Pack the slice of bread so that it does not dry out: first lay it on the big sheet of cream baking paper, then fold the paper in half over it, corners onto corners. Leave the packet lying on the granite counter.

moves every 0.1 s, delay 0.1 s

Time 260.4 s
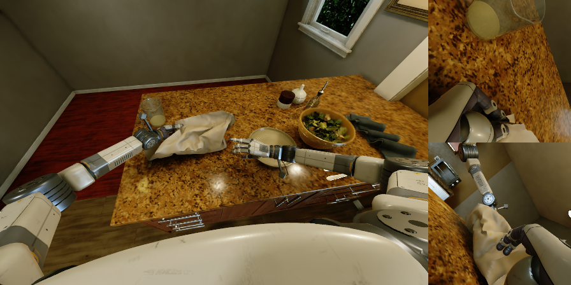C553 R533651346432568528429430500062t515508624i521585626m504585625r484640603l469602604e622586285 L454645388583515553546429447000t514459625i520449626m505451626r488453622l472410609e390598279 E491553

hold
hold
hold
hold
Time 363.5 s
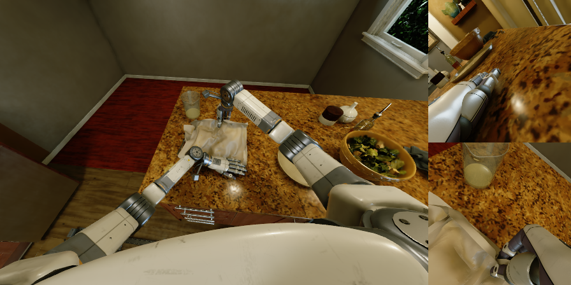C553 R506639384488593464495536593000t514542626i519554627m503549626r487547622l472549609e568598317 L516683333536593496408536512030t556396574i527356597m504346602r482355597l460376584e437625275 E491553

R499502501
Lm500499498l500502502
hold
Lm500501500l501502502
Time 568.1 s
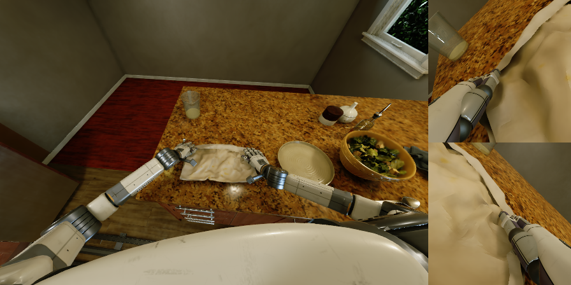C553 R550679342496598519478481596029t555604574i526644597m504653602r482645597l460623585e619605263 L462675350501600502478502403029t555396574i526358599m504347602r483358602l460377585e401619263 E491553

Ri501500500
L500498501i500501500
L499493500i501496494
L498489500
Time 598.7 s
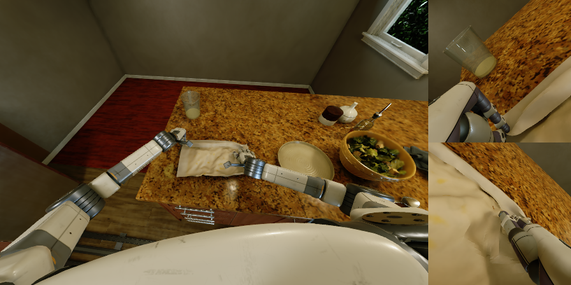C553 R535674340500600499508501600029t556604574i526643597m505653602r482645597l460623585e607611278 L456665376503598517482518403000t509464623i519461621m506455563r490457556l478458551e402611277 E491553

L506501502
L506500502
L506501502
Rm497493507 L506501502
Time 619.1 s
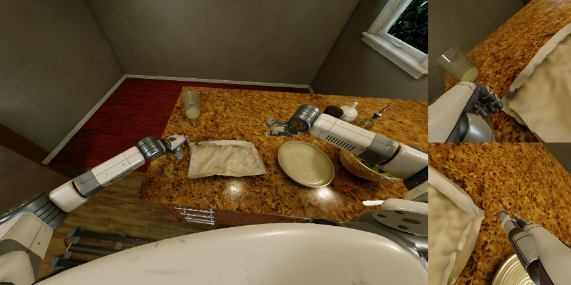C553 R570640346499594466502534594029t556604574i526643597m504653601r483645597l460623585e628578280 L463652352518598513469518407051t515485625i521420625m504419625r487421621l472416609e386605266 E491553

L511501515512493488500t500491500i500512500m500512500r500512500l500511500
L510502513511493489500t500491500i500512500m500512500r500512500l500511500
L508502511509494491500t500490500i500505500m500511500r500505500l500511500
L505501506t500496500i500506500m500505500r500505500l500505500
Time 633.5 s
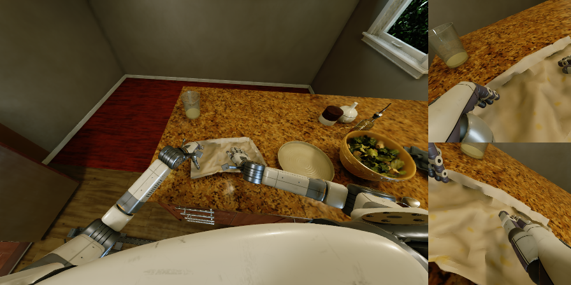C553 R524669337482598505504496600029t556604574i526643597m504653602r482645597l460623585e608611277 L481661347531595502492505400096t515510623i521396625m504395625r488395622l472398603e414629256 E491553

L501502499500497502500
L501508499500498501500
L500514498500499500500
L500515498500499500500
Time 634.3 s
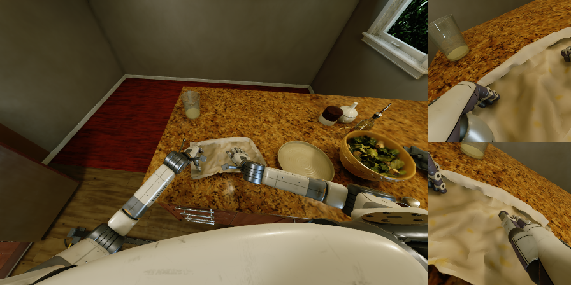C553 R524669337482598505504496600029t556604574i526643597m504653602r482645597l460623585e608611277 L481668347529596504496505400096t515511623i521396625m504396625r488395622l472398603e417630253 E491553

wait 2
Lm500500501
Lt499499500
R500501504
R500501508
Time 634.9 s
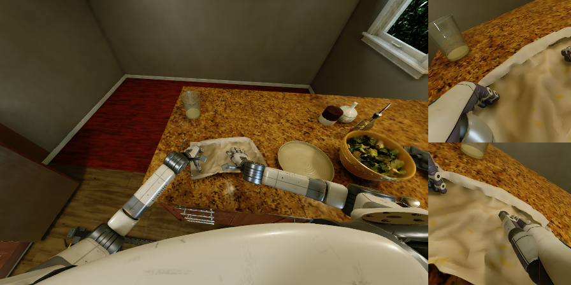C553 R524669337482598505504496600029t556604574i526643597m504653602r482645597l460623585e608611278 L481668347529596504496506400096t515511623i521396625m504396626r488395622l472398603e417630253 E491553

R500501510 Lt499497500r499501500
R500501511 Lt499495501
R500501511
R501502510
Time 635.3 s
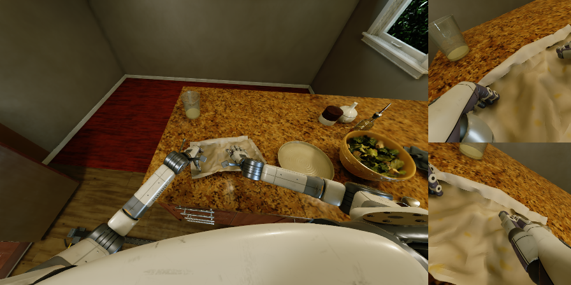C553 R524669342482598505504496600029t556604574i526643597m505653602r482645597l460623585e607611279 L481668347529596504496505400096t516510623i521396625m504395626r487395621l472398603e417630253 E491553

R501502510
R500502510
R500502510 Lm500501500
R500502510m499501500 Lt498497500
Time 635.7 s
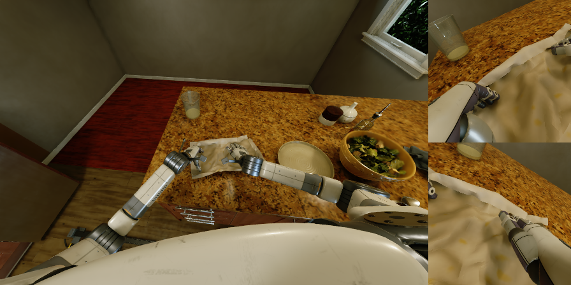C553 R524670345482598505504496600029t556604574i526643597m505653602r482645597l460623585e606611281 L481668347529596504496505400096t516509623i521396625m504395626r487395621l472398603e417630254 E491553

R501502511
R501501510 Lt497497501m500501500
R500501510m500500499 Lt497497501
R500501510m500501498 Lr500500501
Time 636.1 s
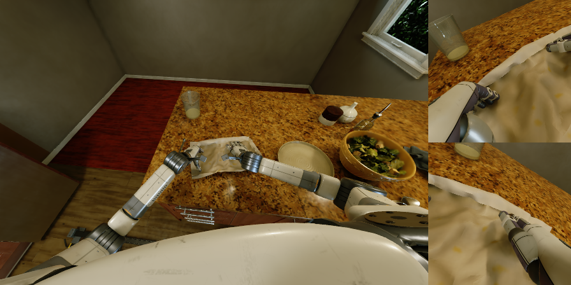C553 R524671349482598505504496600029t556604574i526643597m504654602r482645597l460623585e604611282 L481668347529596504496505400096t516509623i521396625m504396625r487395621l472398603e417630254 E491553

R500501507
Rm500501498
Lt497497500
R500500501m501503496 Lr501500500
hold
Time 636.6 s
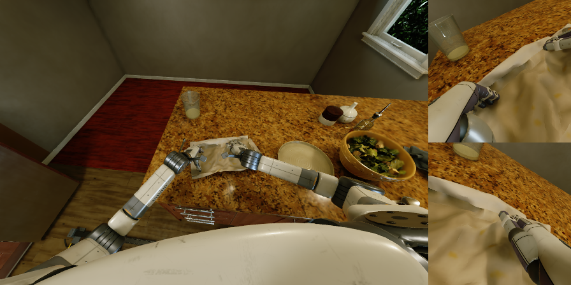C553 R524671351482598505504496600028t556604574i526643597m504652604r482645597l460623585e604611283 L481668347529596504497505400096t516508623i521396625m504396625r488395622l472398603e417630253 E491553

Rm501504494
Rm500503496 Lm500499500
Rm500501498
Lr500501499
Rm500502497
hold
R500501501 Lr499501500
Rm500504495 Lr499500500
Rm500504494
Rm500503495 Lr500500501
Rm500502498
hold
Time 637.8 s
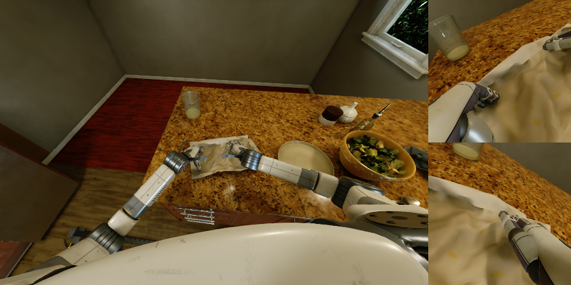C553 R524671351482598505504496600029t556604574i526643597m505652604r482645597l460623585e604611283 L481668347529596504496505400096t515508623i521396625m504395625r487395622l472398603e417630254 E491553

hold
Rm500502497
Lm500501500
Rm500501499
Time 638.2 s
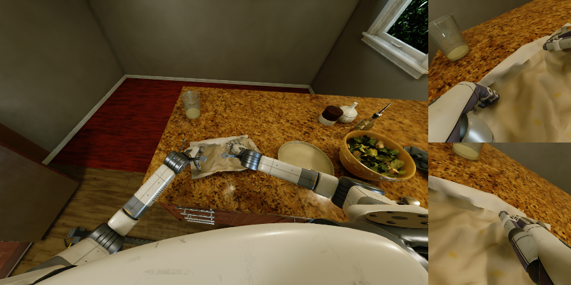C553 R524671351482598505504496600030t556604574i526643597m505655601r482645597l460623585e604611283 L481668347529596504497505400096t515508623i521396625m504395625r488395622l472398603e417630254 E491553

Rm500499501
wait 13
Lr500500499
hold
hold
hold
Lr500500501
hold
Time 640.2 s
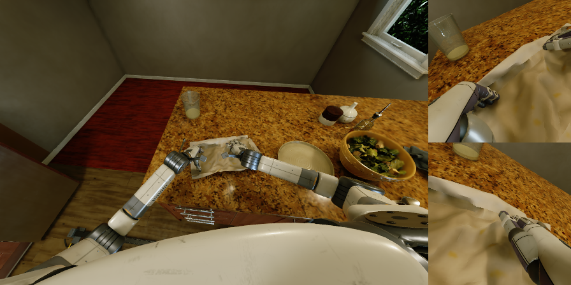C553 R524671351482598505504496600029t556604574i526643597m505654602r482645597l460623585e604611283 L481668347529596504496505400096t515508623i521396625m504396625r488395621l472398603e417630254 E491553

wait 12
Lm500500501r500501500
hold
hold
Lm501499500
hold
hold
hold
hold
hold
Lm500500499
Lr499500500
hold
hold
hold
hold
Lm499500501
hold
hold
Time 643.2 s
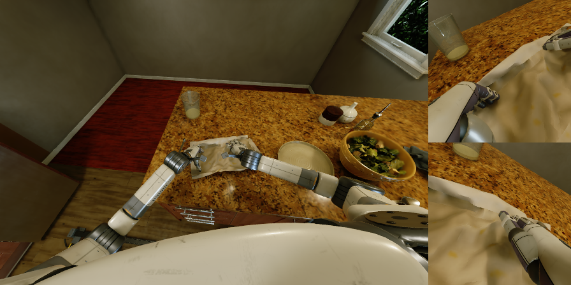C553 R524671351482598505504496600029t556604574i526643597m505653602r482645597l460623585e604611283 L481668347529596504496505400096t515507623i521396625m504395625r487395621l472398603e417630254 E491553

hold
R501497502496500500500 Lr501500500
R501493503491499500500
R501490504488499499500e501488517
R501490504488498499500
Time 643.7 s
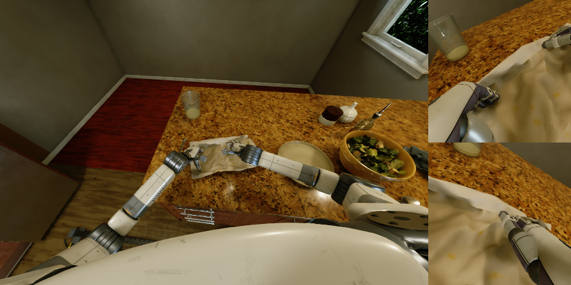C553 R525668351482598495504506600029t556604574i526643597m505653602r482645597l460623585e604608287 L481668347529596504496505400096t515507623i521396625m504395625r488395621l472398603e417630254 E491553

R502491504488498499500
R502491504488498499500
R501491504488498499500
R501491505489499499500 Lm500501499r499500500
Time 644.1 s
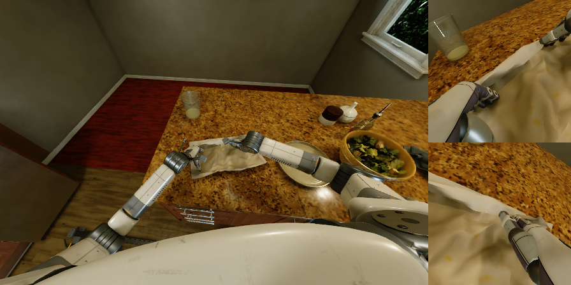C553 R525664352484596477501523597029t556604574i526643597m505653602r482645597l460623585e603604293 L481668347529596504496505400096t515507623i521396625m504395625r488395621l472398603e417630254 E491553

R501491506489499499500
R501491506488498499500
R501492506488498499500 Lm500499500
R500493506490498499500 Lr500500501
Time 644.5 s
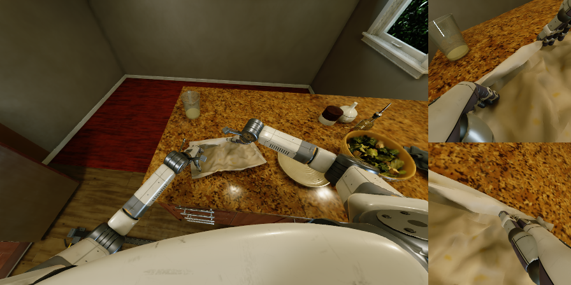C553 R526660353486591461499539592029t556604574i526643597m505653602r482645597l460623585e600602299 L481668347529596504496505400096t515507623i521396625m504396625r487395621l472398603e417630254 E491553

R500496504494499499500m499500500 Lm500499501
hold
hold
hold
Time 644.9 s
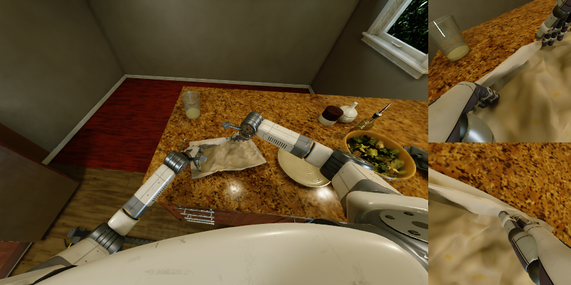C553 R526658354487589456499544590029t556604574i526643597m504653602r482645597l460623585e598601301 L481668347529596504496505400096t515507623i521396625m504395626r488395622l472398603e417630254 E491553

Rm501500500
hold
R501502501 Lr500500499
hold
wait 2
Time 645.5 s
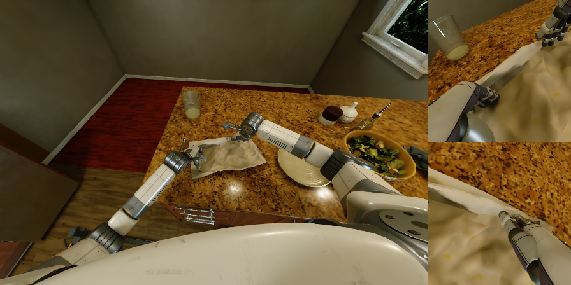C553 R526659354487589456499544590029t556604574i526643597m505653602r482645597l460623585e598601301 L481668347529596504496505400096t515507623i521396625m504395625r488395621l472398603e417630254 E491553

hold
hold
Lm500501500
hold
hold
hold
Lm500501500
Lr500501501
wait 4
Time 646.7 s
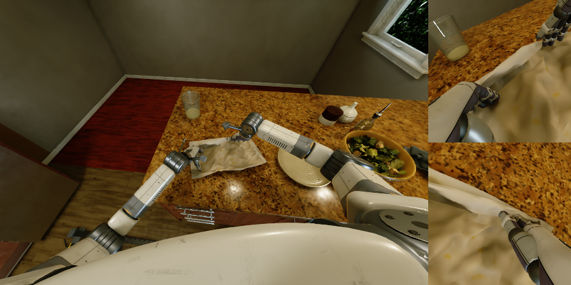C553 R526659354487589456499544590029t556604574i526643597m505653602r482645597l460623585e598601301 L481668347529596504496505400096t515507623i521396625m504396625r488395622l472398603e417630254 E491553

hold
hold
Lr500501500
hold
hold
Lm500499500
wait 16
Lm501500500
hold
Lm500501500
Lm499500500
hold
hold
hold
hold
Lr500502500
hold
hold
hold
hold
hold
Lr500500501
hold
hold
hold
hold
Lr499500500
hold
hold
hold
Lr499500499
hold
hold
hold
hold
Lr500500501
Lr501500501
hold
hold
R500500502 Lr500501500
R500501504
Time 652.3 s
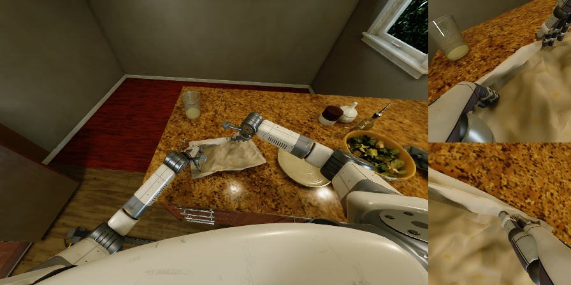C553 R526659354487589456499544590029t556604574i526643597m505653602r482645597l460623585e598601301 L481668347529596504496505400096t515507623i521396625m504395625r488395622l472398603e417630254 E491553

R501501506501500500500
R501501507
R502501508501500500500
R502501508i501500499
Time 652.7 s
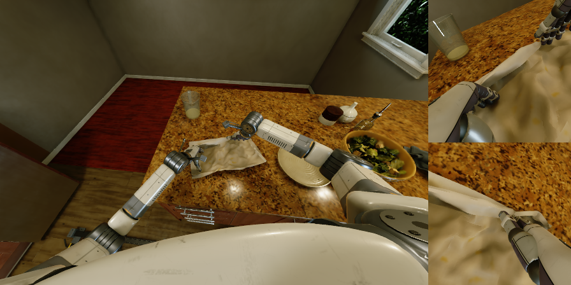C553 R527659356487589457499543590029t556604574i526643598m505653602r482645597l460623585e598601301 L481668347529596504496505400096t515507623i521396625m504396625r488395622l472398603e417630254 E491553

R502501508501500500500 Lm501500500
R501501507
R501501507501500500500i500501498
R501501505i500501499
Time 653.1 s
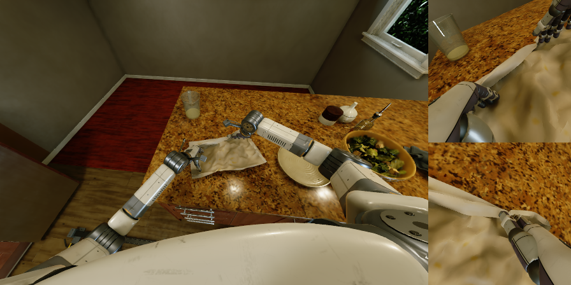C553 R528659359487590458499542591029t556604574i527643597m505653602r482645597l460623585e597601302 L481668347529596504496505400096t515507623i521396625m505395625r488395621l472398603e417630254 E491553

Ri500501500 Lm499500500
hold
hold
hold
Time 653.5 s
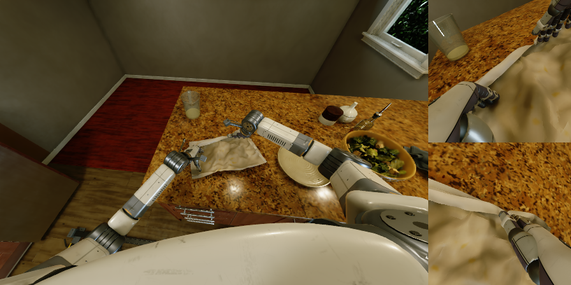C553 R528659360487590459499542591029t556604574i527644597m505653602r482645597l460623585e597601302 L481668347529596504496505400096t515507623i521396625m504395625r488395621l472398603e417630254 E491553

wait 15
Lm500501500
Lr500501501
hold
hold
hold
Lm500499500
hold
Lr499501500
hold
hold
hold
L499505500r500501500
hold
hold
hold
hold
hold
hold
hold
hold
hold
Lr499501500
hold
hold
Lm500501500
hold
hold
hold
hold
hold
hold
Lr500501501
Lm500500501
hold
hold
hold
Lm500500499
hold
hold
hold
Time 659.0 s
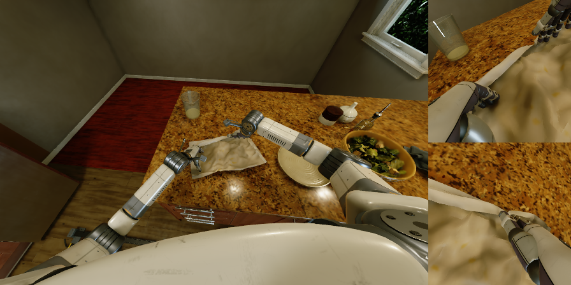C553 R528659360487590459499542591029t556604574i527644597m505653602r482645597l460623585e597601302 L481668347529596504496505400096t515507623i521396625m504396625r488395621l472398603e417630254 E491553

hold
Lr500500499
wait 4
Lm500500501r500500501
hold
hold
R500505501504500500500 Lm500499500
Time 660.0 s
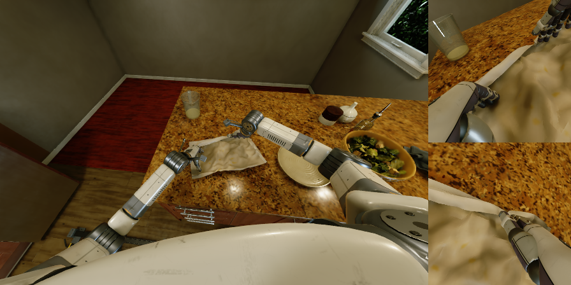C553 R528659360487590459499542591029t556604574i527644597m505653602r482645597l460623585e597601302 L481668347529596504496505400096t515507624i521396625m504396626r488395622l472398603e417630254 E491553

R501509501507499500500 Lt497499499r499501500
R502511500508498499500
R502511501508498499500
R501511501509498499500 Lt496497500
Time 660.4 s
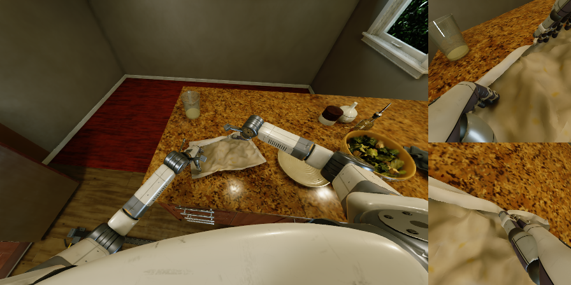C553 R528663360488594469497531595029t556604574i527644597m505653602r482645597l460623585e599602299 L481668347529596504496505400096t515508623i521396625m504395625r487395621l472398603e417630254 E491553

R501511501508498499500 Lt496497501
R502510501508498499500 Lt498498501
R502510500508499499500e505502494
R501511500508499499500
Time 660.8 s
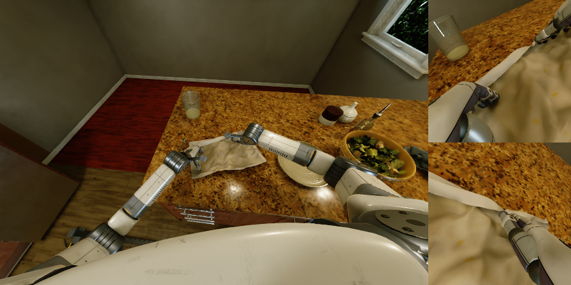C553 R529667360491598480495519598029t556604574i527644597m505653602r482645597l460623585e601604296 L481668347529596504496505400096t515508623i521396625m504395625r487395622l472398603e417630254 E491553

R501511500507499499500m499500500
R501511500507499499500 Lt498498500m500501500
R501511500507499499500m499500500
R501512500507499500500
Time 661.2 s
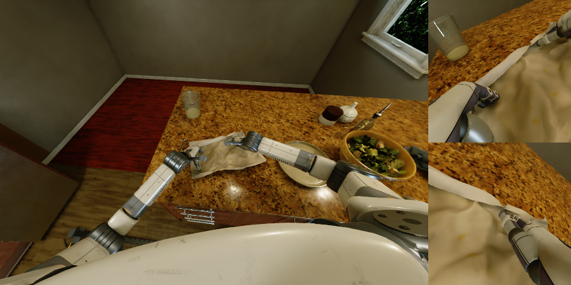C553 R530672361492599491493508599030t556604574i527644597m505654601r483645597l460623585e602606293 L481668347529596504496505400096t515508623i521396625m504396625r487395622l472398603e417630254 E491553

R501512500507499499500 Lr500501500
R501513500507499499500 Lt498497500
R501512500506499499500m498498502
R503504501
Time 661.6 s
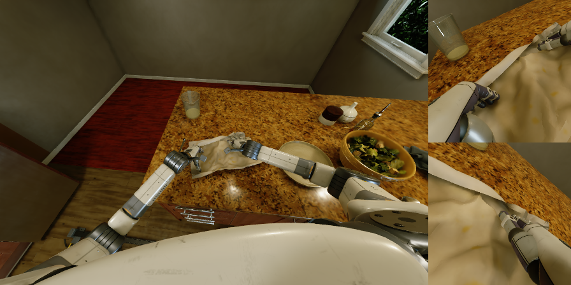C553 R530675361493600503491496600030t556604574i527644597m505655599r483645597l460623585e602609289 L481668347529596504496505400096t515507623i521396625m504396625r487395621l472398603e417630254 E491553

R506496502m498497504r500500501
R510493503499500500500
R514495504m499498502 Lr501501501
R518498504501500501500m501500500
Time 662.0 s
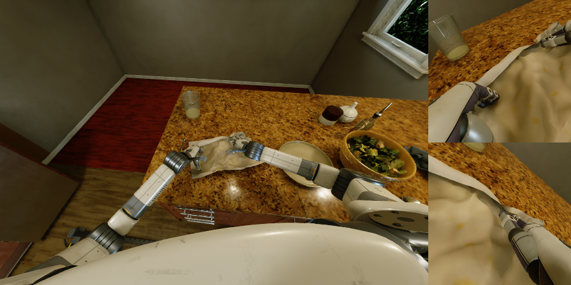C553 R534673362494600504491496599029t556604574i527644597m503652603r483645597l460623585e605606288 L481668347529596504496505400096t515508623i521396625m504396625r487395621l472398603e417630254 E491553

R521501504 Lm499499500
R520504503502501500500m501502498r500500499
R517505503
R510508502502500500500r499500500 Lr499501500
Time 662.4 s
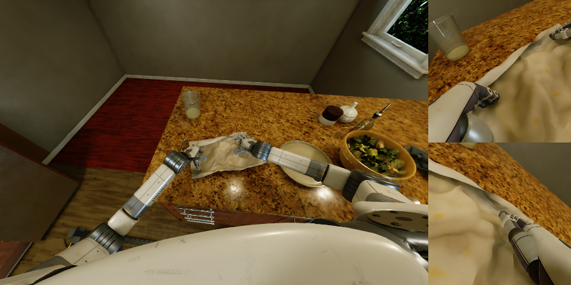C553 R542674363493600507491493599029t556604574i527644597m505654602r483645597l460623585e610604285 L481668347529596504496505400096t515508622i521396625m504396625r488395622l472398603e417630254 E491553

R505510501 Lt498497501
R502511501502500500500m499500500e499502498
R501510501m498499501r500498501
R501508500m497498502r501498502
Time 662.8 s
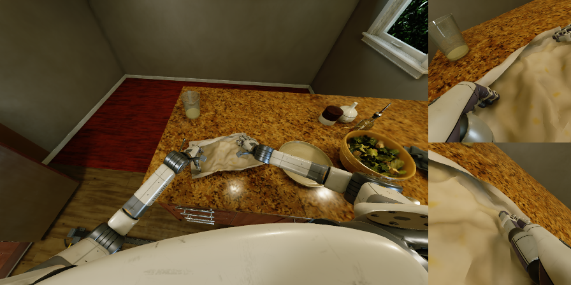C553 R543678363493599510491489599030t556604574i527644597m507656599r482646596l460623585e610605284 L481668347529596504496505400096t515507623i521396625m504395625r488395622l472398603e417630254 E491553

Rm496498502
R500504500m496496504 Lm501500500
Rm496495505r501498502
Rm496496505
Rm496496504r501498502
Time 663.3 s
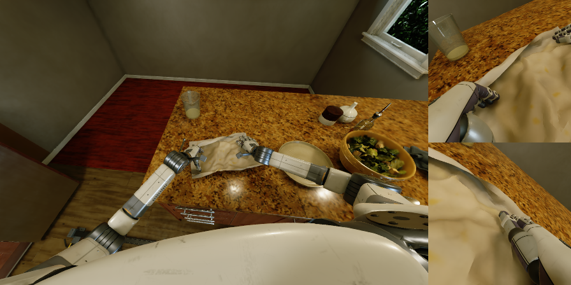C553 R543678363493599511491488599031t556604574i527644597m506656599r482645597l460623585e610605284 L481668347529596504496505400096t515507623i521396625m504395625r488395622l472398603e417630254 E491553

Rm496496505r501498503
hold
Rm496493508
Rm496495506
Rm496494506 Lr499501500
Rm496494507
hold
Rm496494507r502499501
Rm496493508
hold
Lr499501501
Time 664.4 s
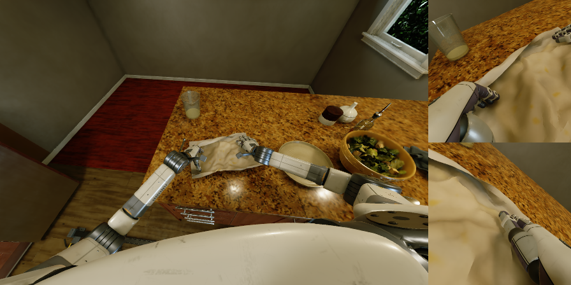C553 R543678364493599512491488599030t556604574i527644597m504655601r482644598l460623585e610606284 L481668347529596504496505400096t515507623i521396625m504395625r487395622l472398603e417630254 E491553

Rm496493508
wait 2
Rm496492508r502499500 Lr500502500
hold
Rr501500500
hold
